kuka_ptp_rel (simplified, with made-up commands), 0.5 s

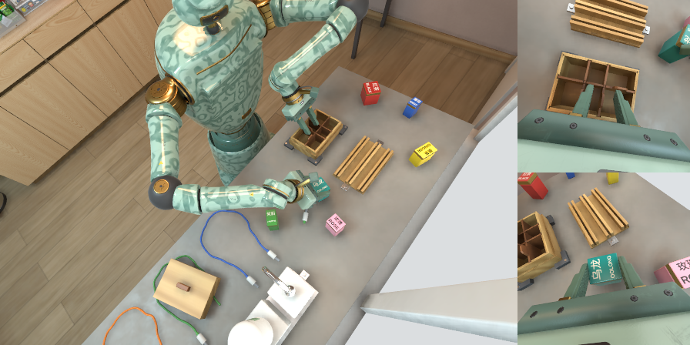R joints 103 46 -98 92 -77 47 -51, 619 -119 67, 24 68 -69, 94 -33 0, 52. L joints 119 19 -107 130 -151 103 83, 462 47 73, 54 0 -84, 0 -100 0, 37. Torso joints 195. Base. Camera 792 -409 870, -40 23 -89, 74 65 -17

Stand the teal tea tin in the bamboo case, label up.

R: PTP_REL {A1 7.94, A2 -2.93, A3 -1.05, A4 8.55, A5 -2.21, A6 1.07, A7 10.17}
R: GRIP(43.6)
L: PTP_REL {A1 0.71, A2 13.53, A3 2.13, A4 -7.77, A5 5.88, A6 -15.54, A7 -21.95}
